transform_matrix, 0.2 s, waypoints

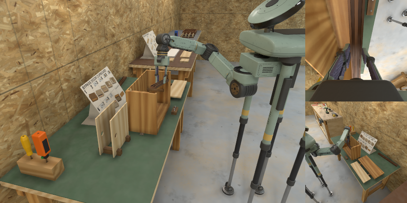R 681 -144 268, 8 23 -97, -95 33 0, 31. Base. Camera 790 1073 731, -4 -89 -45, -100 6 -2
matrix: -0.317 -0.945 0.077 0.681 -0.916 0.326 0.233 -0.144 -0.245 0.003 -0.969 0.268; gripper: 0.031
base: 0.000 0.000 0.000

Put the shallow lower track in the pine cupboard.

matrix: -0.315 -0.945 0.082 0.681 -0.916 0.326 0.233 -0.143 -0.247 -0.002 -0.969 0.223; gripper: 0.022
